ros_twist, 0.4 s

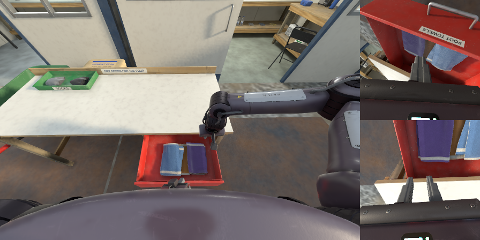R 429 -155 929, 18 -9 -98, 0 100 -9, 26. L 224 -10 863, 53 -32 -78, 0 92 -39, 0. Base. Head 0 54. Camera 126 0 1506, 58 0 -81, 0 -100 0

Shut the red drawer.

right_twist: {linear: {x: -0.053, y: -0.116, z: 0.035}, angular: {x: 0.16, y: 0.02, z: 0.00}}
right_gripper: {position: 0.026}
left_twist: {linear: {x: -0.074, y: 0.065, z: -0.075}, angular: {x: -0.06, y: -0.24, z: 0.10}}
left_gripper: {position: 0.000}
cmd_vel: {linear: {x: 0.000, y: 0.000}, angular: {z: 0.000}}
head: {pan: 0.00, tilt: 0.00}
